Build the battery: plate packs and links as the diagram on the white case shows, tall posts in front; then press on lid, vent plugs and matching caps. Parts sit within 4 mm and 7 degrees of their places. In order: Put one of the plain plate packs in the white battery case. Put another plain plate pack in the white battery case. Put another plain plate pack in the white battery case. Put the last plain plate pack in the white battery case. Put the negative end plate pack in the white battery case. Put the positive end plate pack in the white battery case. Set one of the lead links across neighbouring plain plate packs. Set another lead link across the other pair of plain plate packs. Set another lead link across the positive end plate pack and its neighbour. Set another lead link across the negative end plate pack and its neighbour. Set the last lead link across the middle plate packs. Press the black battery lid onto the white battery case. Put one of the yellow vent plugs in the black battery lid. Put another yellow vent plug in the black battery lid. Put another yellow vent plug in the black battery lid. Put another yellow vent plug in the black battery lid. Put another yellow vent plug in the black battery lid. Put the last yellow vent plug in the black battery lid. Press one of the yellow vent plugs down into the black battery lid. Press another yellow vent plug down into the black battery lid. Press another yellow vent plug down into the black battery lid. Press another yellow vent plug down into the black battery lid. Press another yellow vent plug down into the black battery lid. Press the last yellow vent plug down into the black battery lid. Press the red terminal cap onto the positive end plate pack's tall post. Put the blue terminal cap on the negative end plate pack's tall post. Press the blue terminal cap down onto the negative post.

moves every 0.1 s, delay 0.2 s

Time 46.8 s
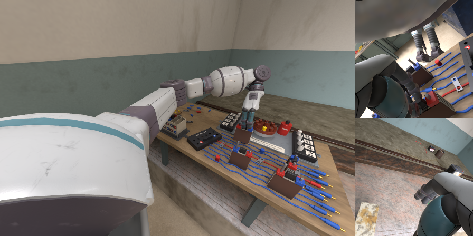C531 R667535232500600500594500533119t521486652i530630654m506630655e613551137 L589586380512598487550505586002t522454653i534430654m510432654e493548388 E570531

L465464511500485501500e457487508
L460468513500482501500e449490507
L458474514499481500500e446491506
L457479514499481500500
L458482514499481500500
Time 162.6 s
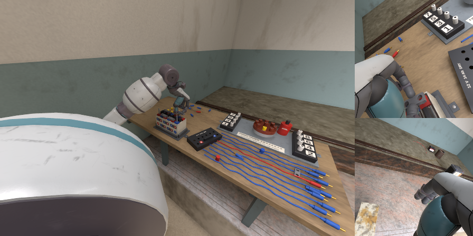C531 R667535232500600500594500533119t521486652i530630654m506630655e613551137 L503592415487598483437479425004t524460633i527427635m509445578e404591365 E570531

L500500500500500501500
hold
hold
L501502501501499500500
L502504501501498500500
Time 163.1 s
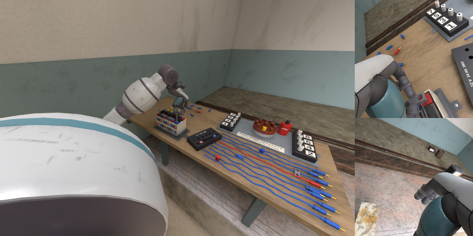C531 R667535232500600500594500533119t521486652i530630654m506630655e613551137 L503593415487598482438478425004t524460633i527427635m509445578e404591365 E570531

L502506501
L501506500500499500500
L501506500
L500504500
L499503499
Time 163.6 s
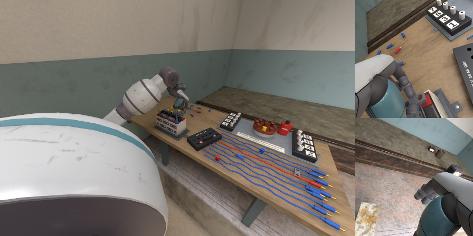C531 R667535232500600500594500533119t521486652i530630654m506630655e613551137 L504596415487598483439478423004t524460633i527427635m509445578e404592364 E570531

L499502499
L499502499
L500502500
L500502500
hold
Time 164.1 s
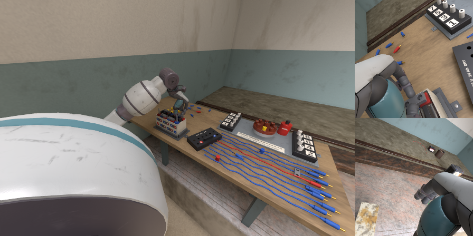C531 R667535232500600500594500533119t521486652i530630654m506630655e613551137 L503597415487598483439478423004t524460633i527427635m509445578e403592363 E570531

hold
L500500500
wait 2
Lt501496499i500504498
Lt500499500i500501500
Lt500501500i500499500
hold
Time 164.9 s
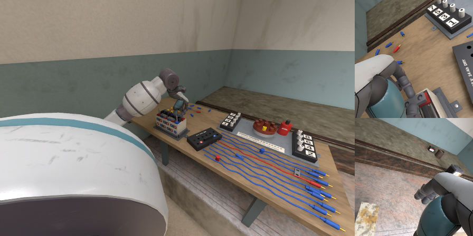C531 R667535232500600500594500533119t521486652i530630654m506630655e613551137 L503597415487598483439478423004t525461633i527427635m509445578e403593363 E570531

Lt500501499i500499499
Lt500503500i499495500m500501505
Li499494500m500502509
Lm500502509
Lt500500501m500500508
